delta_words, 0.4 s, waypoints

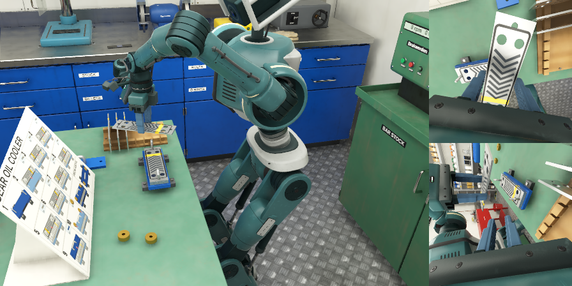R -244 608 1224, 47 36 -80, -42 89 16, 18. L -212 598 1080, 0 100 -1, 19 1 98, 55. Base. Camera 750, 1 52 85, 100 -2 0

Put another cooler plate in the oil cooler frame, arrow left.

R left 23 down 11 away 21 tipaway 12 ccw 16 tipleft 20 L right 11 down 9 near 15 cw 22 close 6 B500500500
